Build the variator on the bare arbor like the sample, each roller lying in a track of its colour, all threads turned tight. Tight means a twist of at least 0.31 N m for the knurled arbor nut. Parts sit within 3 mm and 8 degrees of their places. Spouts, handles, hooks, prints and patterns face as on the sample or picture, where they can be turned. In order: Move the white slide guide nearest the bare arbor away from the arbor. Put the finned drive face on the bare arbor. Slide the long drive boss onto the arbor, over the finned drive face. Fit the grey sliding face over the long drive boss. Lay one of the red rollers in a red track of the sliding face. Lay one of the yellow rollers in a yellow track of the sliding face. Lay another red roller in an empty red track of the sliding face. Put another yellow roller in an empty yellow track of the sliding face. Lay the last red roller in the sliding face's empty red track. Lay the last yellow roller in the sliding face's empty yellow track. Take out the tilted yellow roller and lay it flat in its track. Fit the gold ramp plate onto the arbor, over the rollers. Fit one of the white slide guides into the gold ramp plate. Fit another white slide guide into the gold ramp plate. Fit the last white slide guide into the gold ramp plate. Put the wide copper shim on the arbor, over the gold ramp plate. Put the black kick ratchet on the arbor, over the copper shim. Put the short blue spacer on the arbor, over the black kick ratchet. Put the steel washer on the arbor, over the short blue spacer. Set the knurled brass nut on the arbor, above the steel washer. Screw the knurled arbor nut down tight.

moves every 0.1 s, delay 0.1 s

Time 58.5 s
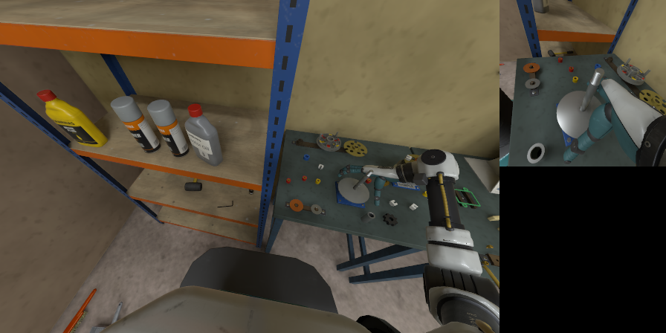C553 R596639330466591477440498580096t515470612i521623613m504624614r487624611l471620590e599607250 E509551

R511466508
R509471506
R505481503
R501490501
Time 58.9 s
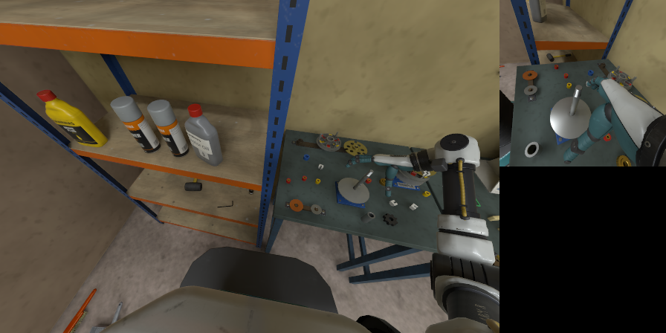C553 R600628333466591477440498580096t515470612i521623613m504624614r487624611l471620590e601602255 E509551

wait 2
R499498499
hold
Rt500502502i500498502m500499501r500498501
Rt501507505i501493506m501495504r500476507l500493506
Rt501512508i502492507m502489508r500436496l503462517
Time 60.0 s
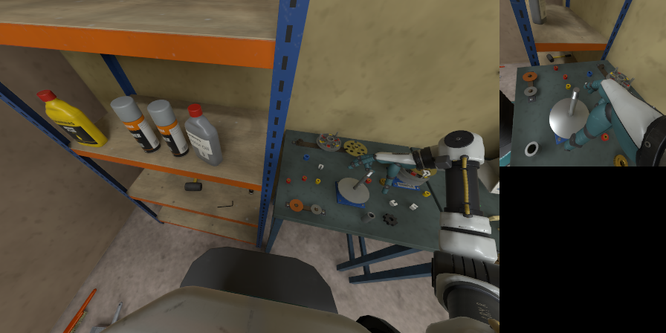C553 R601627333466591477440498580096t516485622i524612622m506609624r489545587l477550593e602601256 E509551

Ri500499501l501499490
R499497499t499511502i500492502m500493500r500500494l501500495
R500491502501499500500t500518501i500483501m500487500
R501481504502498500500t500516501i500485501m500488500
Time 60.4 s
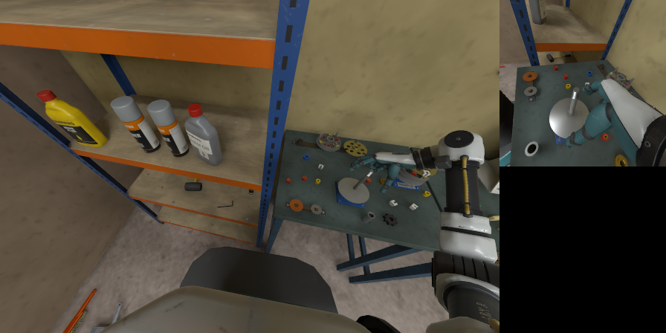C553 R601627333466591477440498580096t515490623i523605625m506605625r490540570l479538562e602601255 E509551

R501467507505495500500t500512500i500490500m500488500
R499455505509491500500t500514500i500488500m500488500
R494447495513486499500t500515500i500489500m500488500
R488446481516481497500i500489500m500488500
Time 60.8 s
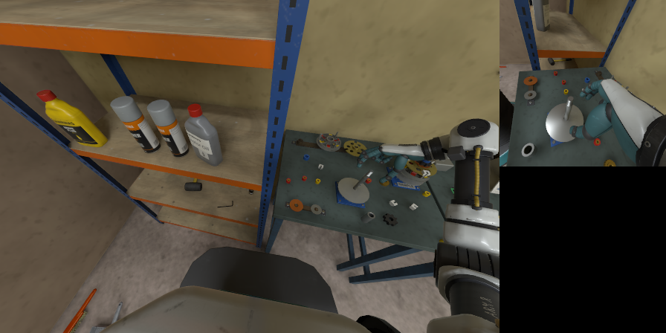C553 R601617336467592481436493576063t515509624i523586626m506589625r490540566l479539560e603598259 E509551

R485461469515477492500t500503500i500495500m500488500
R485482464513475489500t500502500i500495500m500495500
R491513461509477488500i500496500m500495500
R497535461506479489500t500506499i500495499m500498499r500500499l500501499
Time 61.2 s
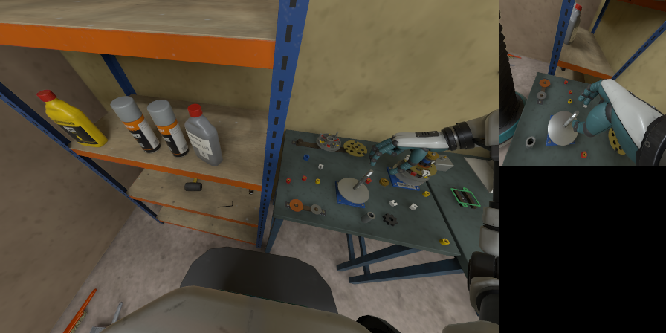C553 R597602327480598492416487553041t515519624i523576626m506575625r490540566l479539560e610591252 E509551

R503550461504483491500t500501500i500499500m500498500r500499500
R505553464503486493500t501508499i500496499m500496499r500500499
R505550468502489494500t500498500i500501500m500500501r500500501
R504545474502492496500
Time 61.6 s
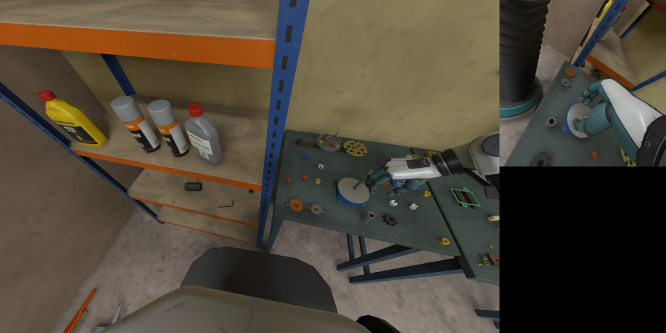C553 R598619313494600495405496531034t515523624i523572625m506572625r490540566l479540559e615588235 E509551

R502535483501495497500
R502525490501497498500
R500513496
hold
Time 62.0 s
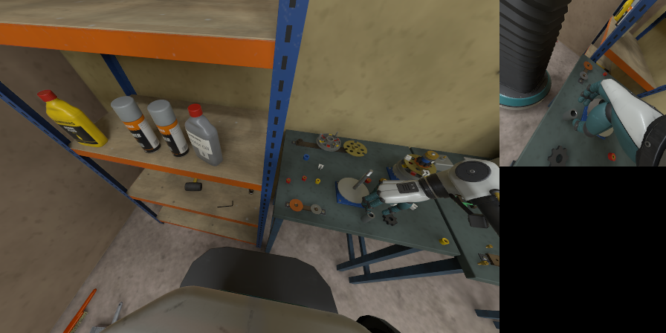C553 R600633306499600497403500523037t515521624i523573625m506573626r490540567l479540559e616587227 E509551

hold
hold
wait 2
R499499501
hold
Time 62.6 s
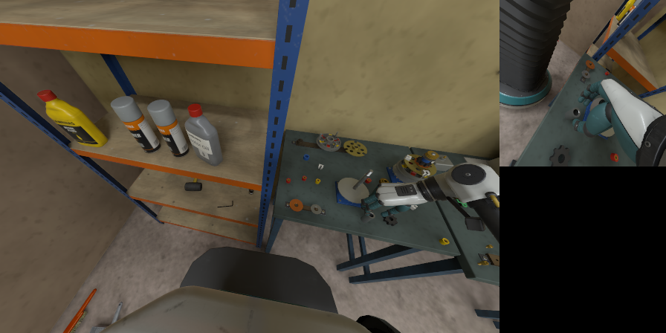C553 R600635305499600497403500523037t515521624i523573625m506573626r490540567l479540559e616587226 E509551

hold
hold
R498505500
R498511500
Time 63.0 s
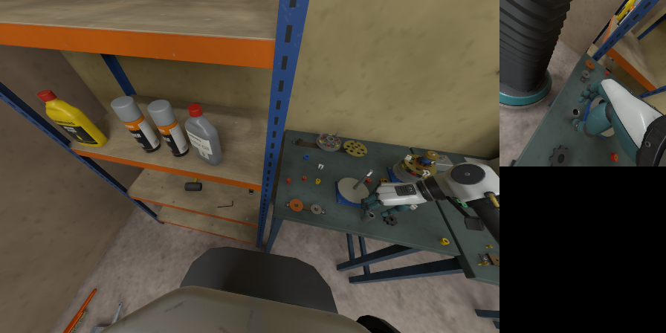C553 R600635306499600497403500523037t515521624i523573625m506573626r490540567l479540559e616588227 E509551

R498516500499500500500
R498514500
R498509500
hold
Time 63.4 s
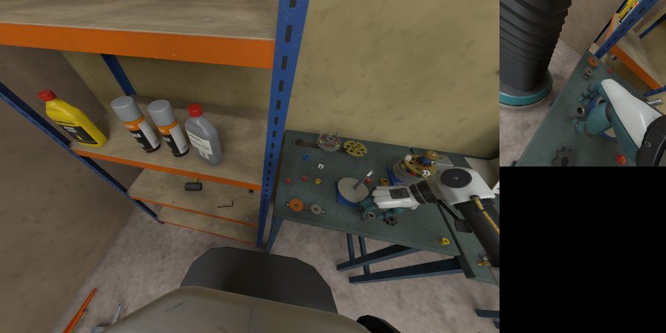C553 R600641306499600496403500523037t515521624i523573625m506573626r490540567l479540559e613593227 E509551

hold
hold
Rt500504500i500496500m500494499
hold
Rm500495500
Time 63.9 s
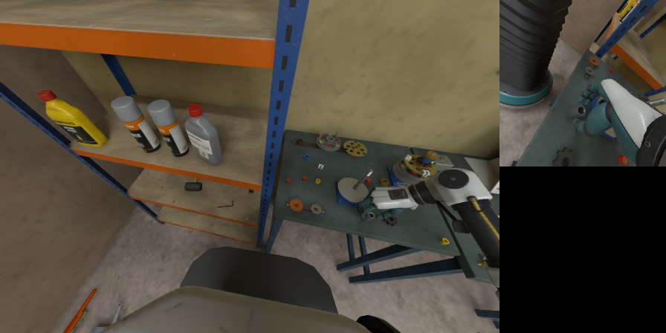C553 R600641306499600496403500523033t515523624i523571625m506570625r490540567l479540559e612594228 E509551

Rt500503500i500496500m500496500
Rm500496500
Rt500503500i500496500m500495500
Rt500503500i500496500m500496500
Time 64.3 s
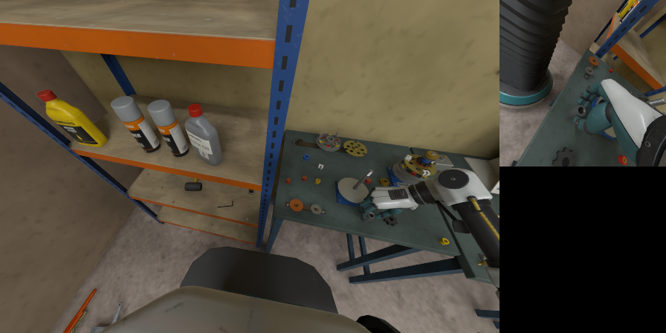C553 R600641306499600496403500523024t515526624i523566625m506564625r490540567l479540559e612594228 E509551

Rt500503500i500496500m500496500
Rt500503500i500496500m500495500
Rt500499500i500496500m501500500
Rt500501500i501500500m500499500
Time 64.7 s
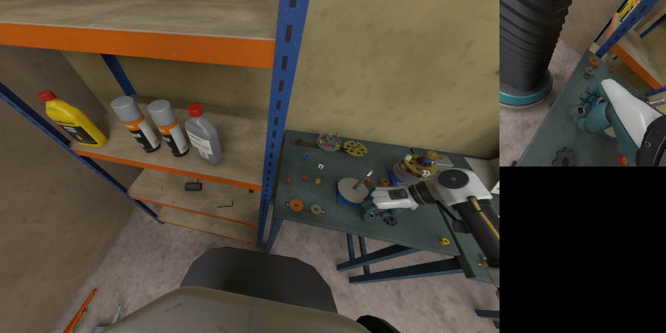C553 R600641306499600496403500523019t515528624i523562625m506561626r490540567l479540559e612594228 E509551

Rt500506498i500499499m500497498r500500499
Rt501512497i499497498m500495497r500500497l500500498
Rt501511498i499496499m500495498
R499498499t500509498r500500497l501500497
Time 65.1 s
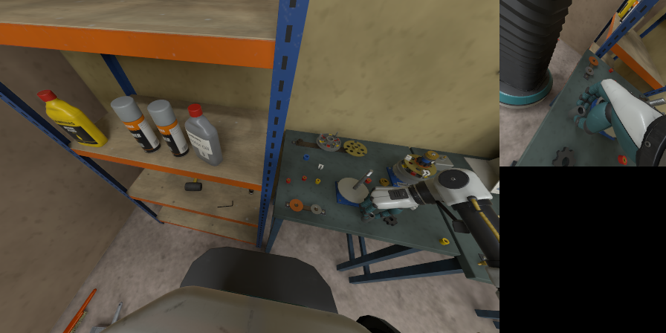C553 R600641306499600496403500523017t516529624i523562625m506560625r490540565l479540558e612594228 E509551

R499492500r500500497
R499485501i499495499r500500497l501501498
R499473504500501500500r500500497l500500498
R499463507498503500500
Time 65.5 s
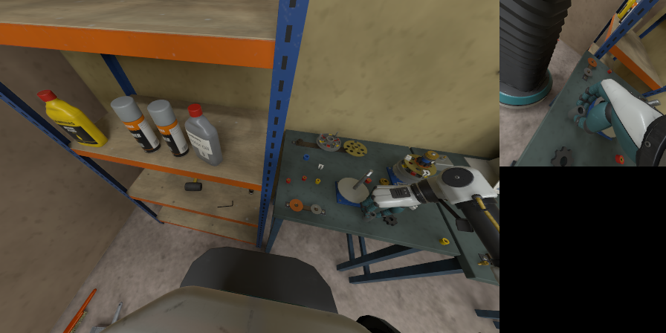C553 R600638306499600496403500523017t515529624i524562625m506561625r490540561l479540555e613593228 E509551

R498451513497506501500t500510497m500494497r500501497l500500498
R497443519496509500500t501512497i499494498l500501498
R494439523497513499500t501513497m499493497r500501497l500501498
R492439526498516498500l500501498
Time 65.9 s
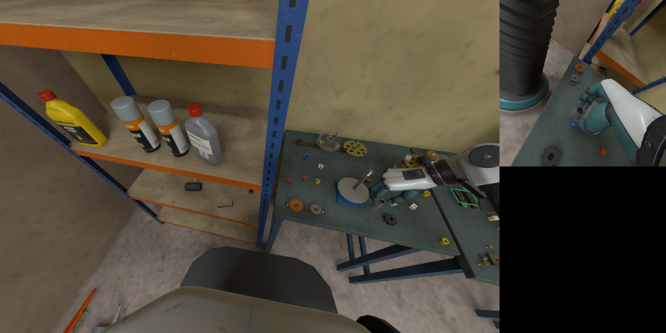C553 R599620311498600493405501531016t516529624i523561625m507560625r490541558l478541553e615588232 E509551

R491441529501519498500r500501498
R490447533503522498500l500501499
R492461535503523499500
R494477534503521501500t500512496r499502499
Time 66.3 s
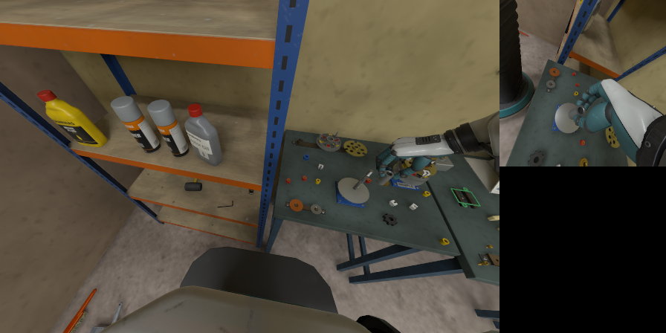C553 R597599323499600494416502555016t516530624i523561625m505560625r490542556l478542551e614588244 E509551

R496496525502514501500
R498508514501508501500
R499510504
hold
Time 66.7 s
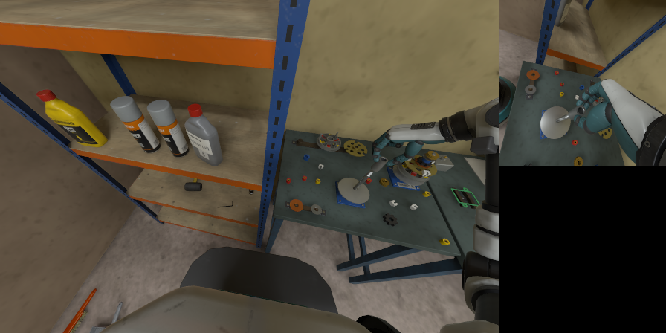C553 R596598331496600496427500568016t515530624i523561625m505560625r490543556l478542551e609593253 E509551

hold
hold
hold
R497502500500500501500
R497506500500500502500
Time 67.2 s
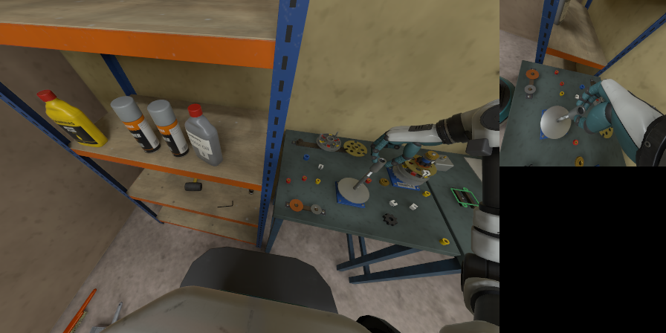C553 R596599331496600497427500568016t515530624i523561625m505560625r490543556l478542551e608594253 E509551

R498510499
R499511499
R499512499
R498514499
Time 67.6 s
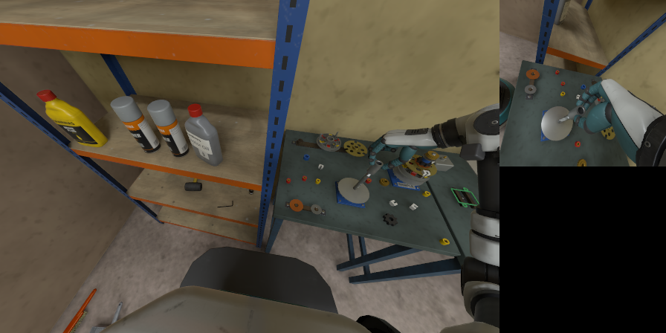C553 R595603331495600496427499568016t515530624i523561625m505560625r490543556l478542551e608595251 E509551

R498519499
R498524499
R499531500
R499536499
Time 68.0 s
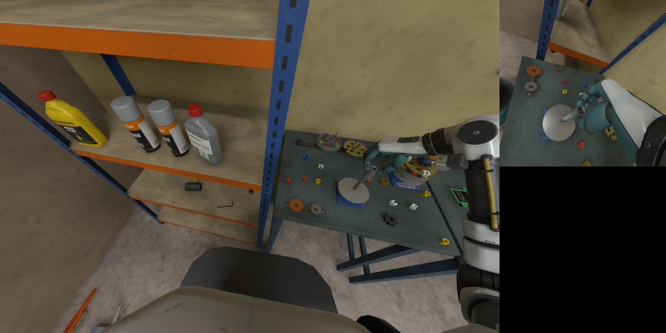C553 R595610332495600496427499568016t515530624i523561625m505560625r490543556l478542551e607598249 E509551

R498537500
R498533499t499512497m500495498
R498524500
R499515499
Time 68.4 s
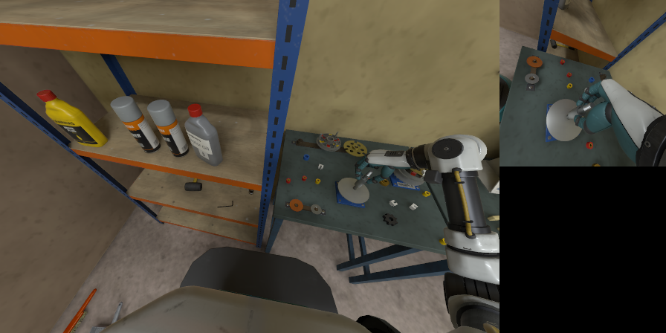C553 R595624332494600496427499568016t515529624i523561625m505560625r490543556l478542551e603604246 E509551

hold
hold
hold
R499498500499500501500t501509498i500496499m500495499
Rt500503499i500499499m500498499
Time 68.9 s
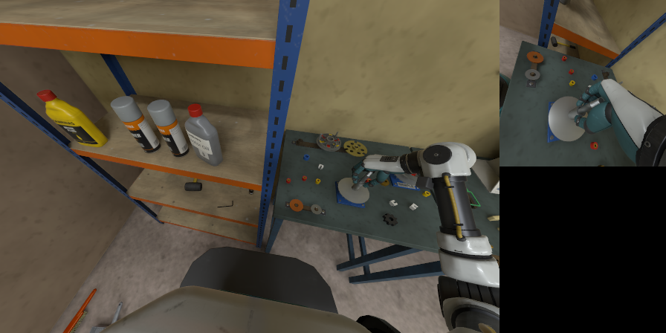C553 R595629331495600496427498568016t514529624i523561625m505560625r490543556l478542551e602605245 E509551

R498498500499500501500t500499500i500501500m500501500
R498497500t500497500i500503500m500503500
R499491500t500495500i500505500m500505500
R499482499501500499500t501487500i500514500m500515500r500498504l501498503
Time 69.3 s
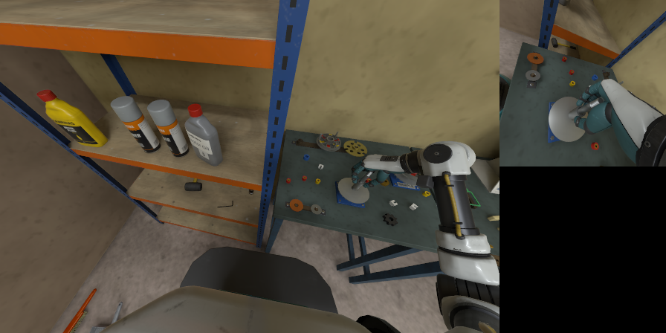C553 R595629332493600495427498568020t514527624i524562625m505562625r490543556l478542551e602606246 E509551

R499472499t501489500r500499504l500499503
R499467499t501494500m501509500r500498507l501498505
R499468499r500500504l500499503
R499473499t500501500r500500504l500500502
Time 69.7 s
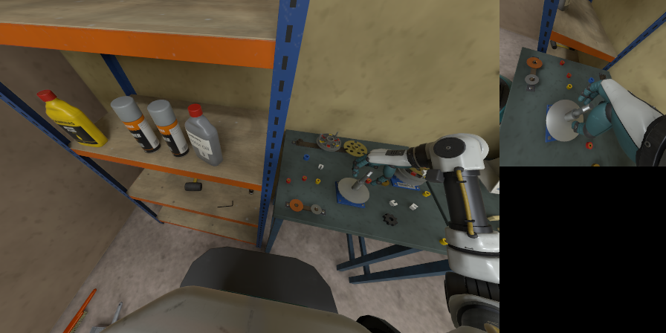C553 R595620332494600496427498568044t515516624i524576625m506576625r490541560l478540554e605602247 E509551

R499483499r500500502l500500502
R499492500r500500502
Rr500500502
Rl501500501
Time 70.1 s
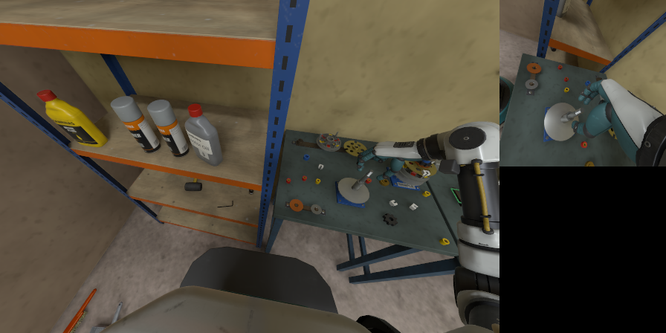C553 R595613331494600496427499568044t515517624i524576625m506576625r490541564l478540557e607599248 E509551

Rr500499501l501500501
R501496502500501499500
R504493507500504499500r500499501l500500501
R510491517500509500500
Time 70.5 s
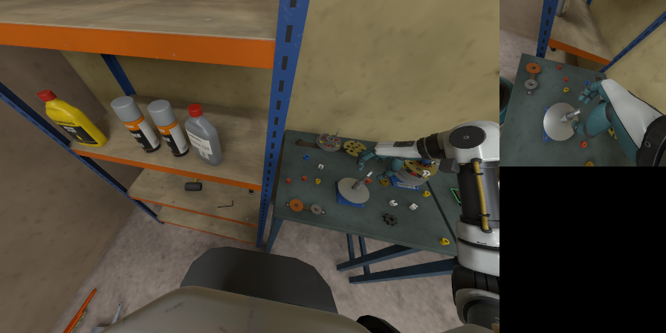C553 R596613332495600496428499569044t515517624i524576625m506576625r490540566l479540559e606599249 E509551

R515491528499515500500l500499501
R516494542499522500500
R512498554499526500500
R503504561499528500500
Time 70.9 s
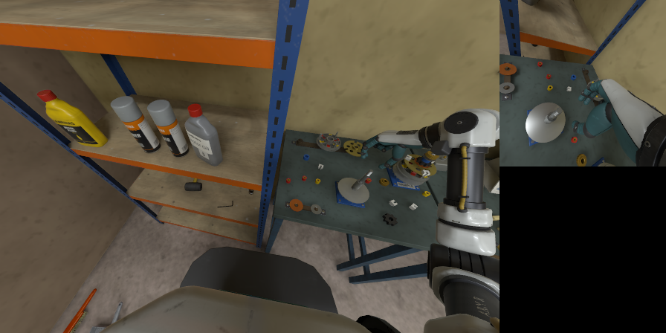C553 R601611344493600496444499583044t515517624i524576625m506576625r490540566l478539560e601601259 E509551

R494508563499528501500
R487512563500528500500
R485514561500528500500
R483517560500529498500
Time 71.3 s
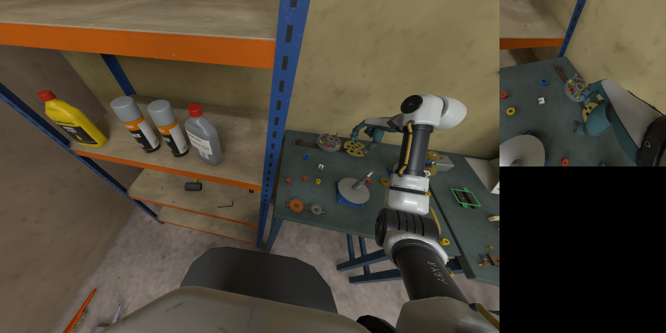C553 R600615368490599498477500597044t515517624i524576625m506576625r490540566l478539560e584601279 E509551

R482521558499530497500
R481524553499528495500
R482524544500525494500
R485522531501519494500
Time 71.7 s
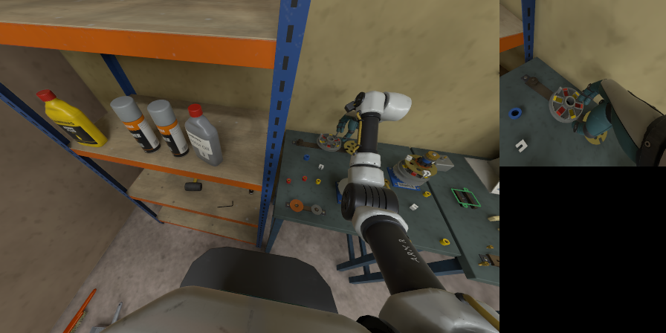C553 R594623389492600499514502599044t515517624i524576625m506576625r490540566l478539560e566596294 E509551

R489520518501512495500
R494514508501506497500
hold
hold
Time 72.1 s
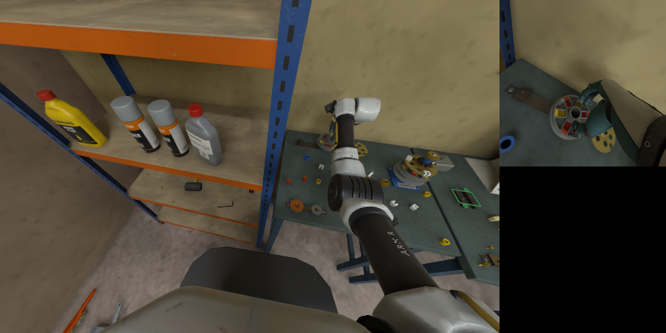C553 R591630396497600500528500596044t515517624i524576625m506576625r490540566l478539560e558592298 E509551

hold
R498499499
R498500499
R499505498
R501511498
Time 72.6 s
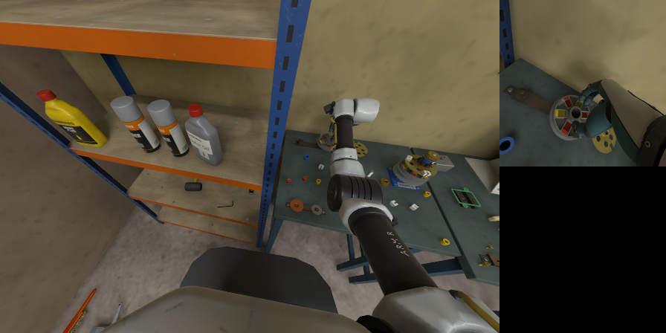C553 R591631396497600501528500596044t515517624i524576625m506576625r490540566l478539560e557593298 E509551

R501515498500501500500
R500514498
R499509499
R498503499
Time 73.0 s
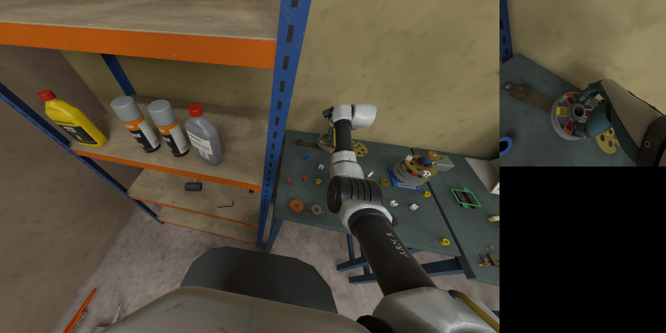C553 R591636396497600501529500596044t515517624i524576625m506576625r490540566l478539560e557594298 E509551

hold
hold
R498501498500499501500
R498502497500498501500
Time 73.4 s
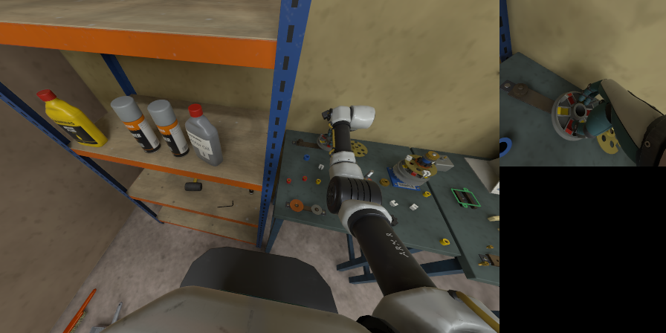C553 R591637396497600501529500596044t515517624i524576625m506575625r490540566l478539560e557594298 E509551

hold
Rm500501501
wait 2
Rt500512500i500489500m500489500
hold
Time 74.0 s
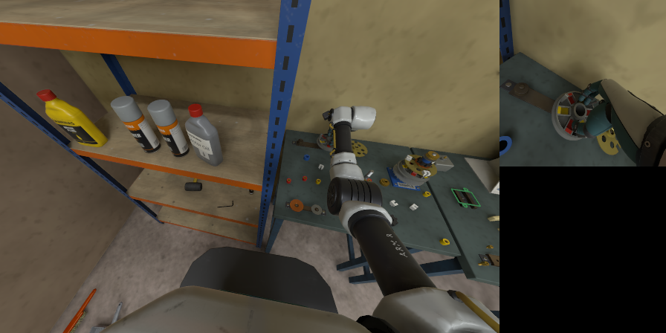C553 R591637396497600502527499596044t515517624i524576625m506576625r490540566l478539560e558595297 E509551

Rt500511500i500489500m500488500
Rt501503499i500500499m500501500
Rt502515496i499495498m500496498r500500497l501501498
Rt503526491i498490497m500492496
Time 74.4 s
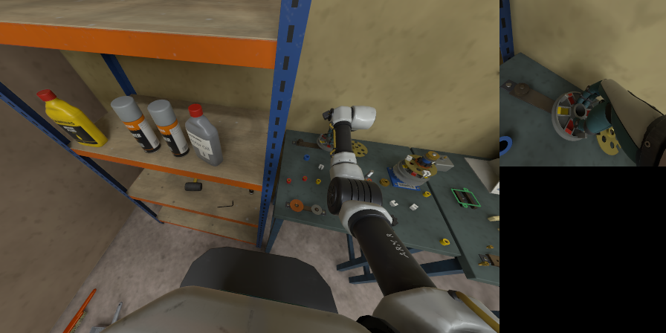C553 R591637396497600502527499596028t515524624i524568625m506567625r490540566l478539560e558594298 E509551

Rt503528490i498487496m499489495r500500497l501501497
Rt503529490i498484496m499486495r500500497
Rr500500497l501500498
Rr500500497l500500498
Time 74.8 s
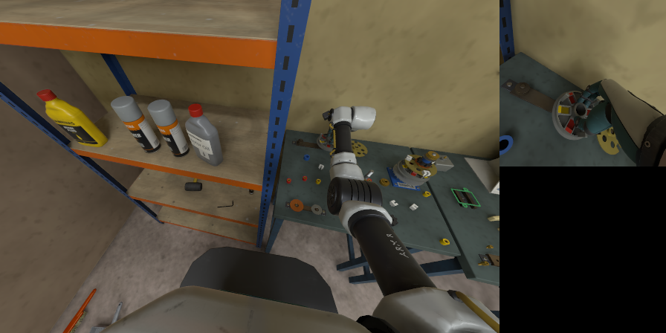C553 R591637396497600502527499596025t515527624i524568625m505567624r490540562l479540556e558594298 E509551

Rr500500497l500500498
hold
R498499498r500501497l500501498
R498497498
R498495498
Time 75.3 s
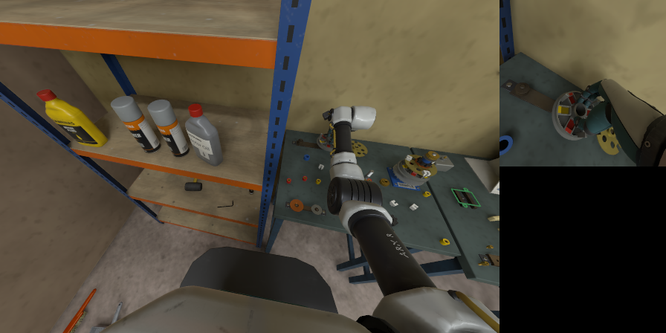C553 R591637396496600502527499596025t515527624i524568625m505566624r490540559l479540554e558594298 E509551

R498493498r500501498l500501498
hold
hold
Ri498484495r500502499
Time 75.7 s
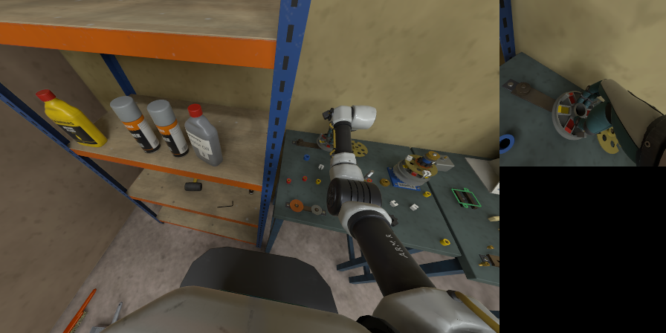C553 R591636395496600501527500596025t515527624i524568625m505567625r490541557l478542551e557595297 E509551

hold
hold
R499496499
R500498499
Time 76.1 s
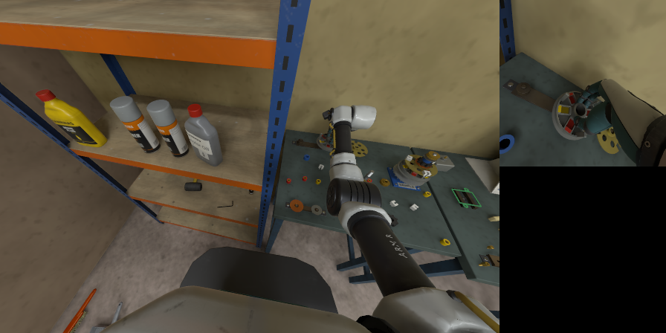C553 R590636395496600501527500596025t515527624i524568625m505567625r490543556l478542551e557595297 E509551

R500500499
R500501499
R499501499
hold
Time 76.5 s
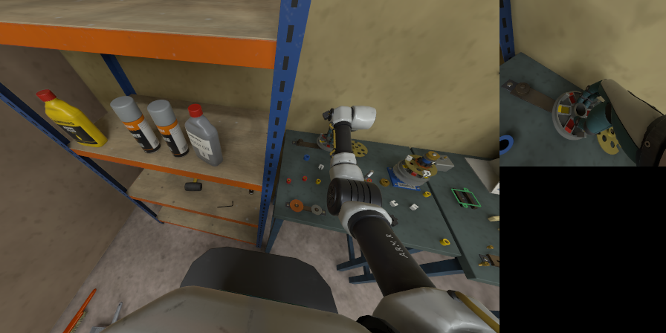C553 R591637395496600501527500596025t515527624i524567625m505567625r490543556l478542551e558595297 E509551

hold
R499501499500500501500t501515496i498492498m500493498
R499501498500500502500t499500500i500500501m500500501
Rt500498500i500502500m500502500
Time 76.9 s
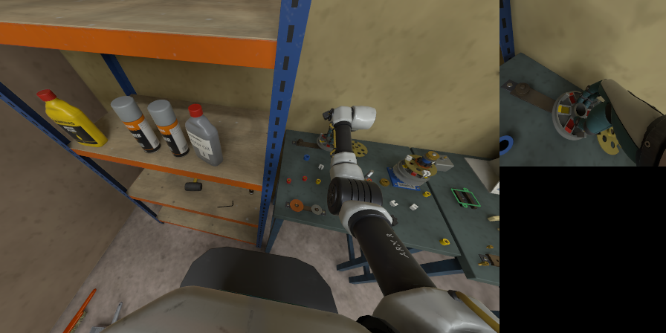C553 R591637396496600502527499596026t515526624i524568625m505567625r490543556l478542551e558594298 E509551

Rt500496500i500504500m500504500
Rt500491499i500509499m500510500r500499502l500499501
R499501498t500491500i500509500m501511501r500497503l500500503
Rt500492500i499508500m501511501r500498506l500499503
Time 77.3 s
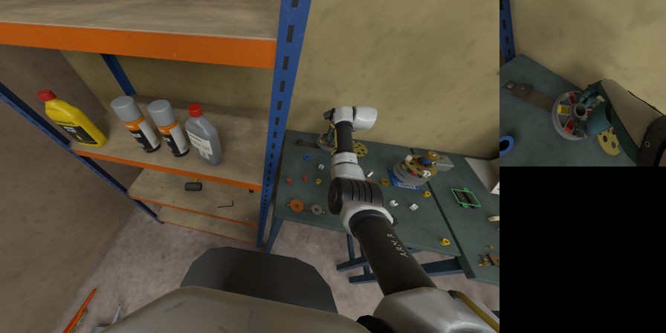C553 R591637396495600502527500596038t515520624i524574625m505572624r490542557l478541552e558594297 E509551

Rt500498500i499501500m502509501r500499504l501498506
Rt500501500i500498500r500500503
Rt500514500i500488500m500491501r500500505l501499505
Rt500513500i500488500
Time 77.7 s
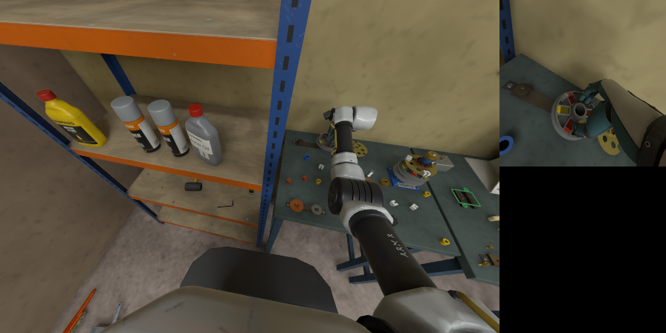C553 R591637396495600502527500596046t515517624i524577625m507579624r490541562l479539558e558594297 E509551

Rt500511500i500488500m499489500
Rt500498500i500495500m500489500
Rt501506499i499497499m500500499
Rt502517495i498492497m500497498r500500498l500500498
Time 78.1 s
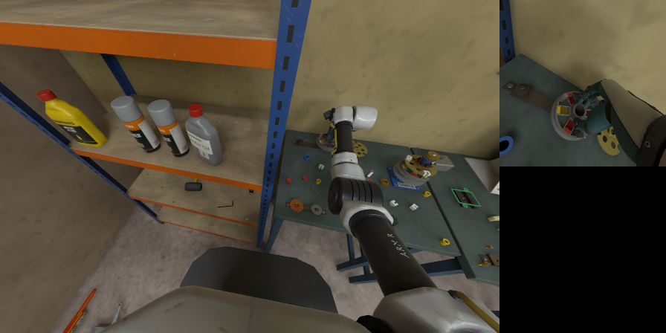C553 R591637396495600502527499596029t514523625i524567626m506566625r490541566l479539560e558594297 E509551

Rt503530490i498487496m500494497r500500497
Rt504530489i498485495m499490496l501500497
Rt504530490i498483495m499488496r500500497
Ri498482495r500500497l501501497
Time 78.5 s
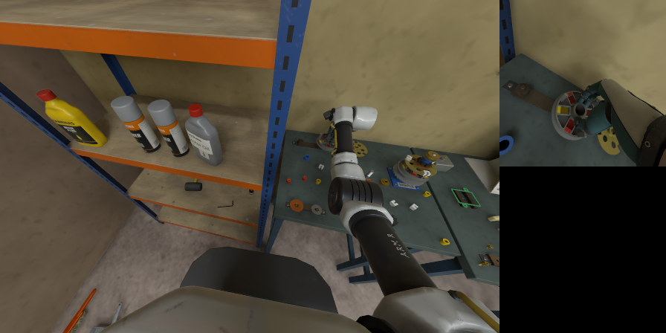C553 R591637396495600502527500596025t514527624i524568625m506567624r490540563l479539557e558594297 E509551

Rm500489496
Rt504529489r500500497l500500498
Rl500500498
Rt504530489r499501497l500500498
R499499498
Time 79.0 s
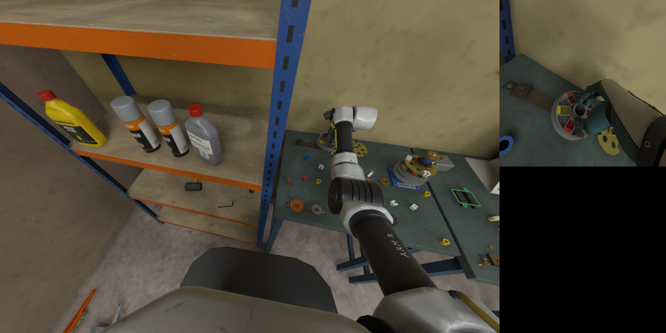C553 R591637396495600502527500596025t514527624i524567625m506566624r491540559l479540554e558594297 E509551

R499497498l500501498
R499495499
R499493499r500501499
hold
